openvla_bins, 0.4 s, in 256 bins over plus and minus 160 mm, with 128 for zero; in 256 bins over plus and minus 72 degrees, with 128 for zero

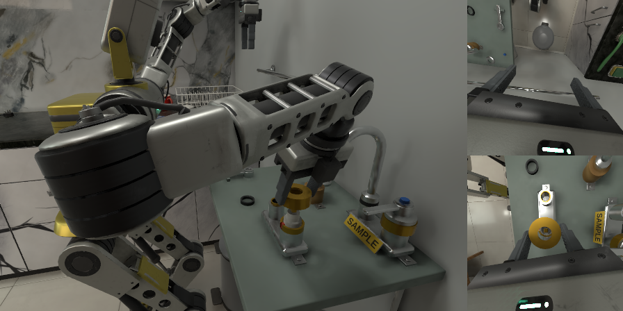R 117 70 473, -12 74 66, 92 -16 35, 57. L 50 -391 903, 1 92 39, -15 -38 91, 110. Base. Camera 379, -1 -92 -39

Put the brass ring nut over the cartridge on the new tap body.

127 149 137 128 128 128 109 128 128 128 128 128 128 255 128 128 128
